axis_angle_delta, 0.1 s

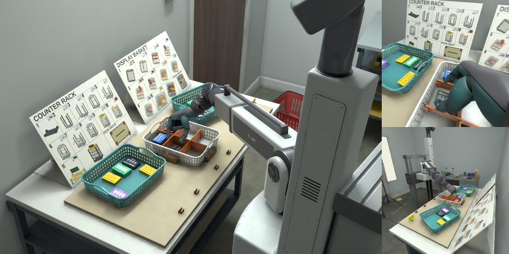R 650 -141 95, -16 51 -84, 98 17 -8, 24, tips 15 15 122, 16 76 123, 7 32 71, -8 28 66, -17 31 57. Base. Camera -341 934 1139, 53 -63 -56, -76 -65 1

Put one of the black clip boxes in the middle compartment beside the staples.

position: 0.0 -0.7 2.3; rotation: -0.48 -0.12 0.87 11.3; gripper: 2.2; thumb: 0.0 0.3 0.0; index: 0.0 -0.1 0.0; middle: -0.1 0.3 1.2; ring: -0.1 0.2 0.6; little: 0.0 0.0 0.8
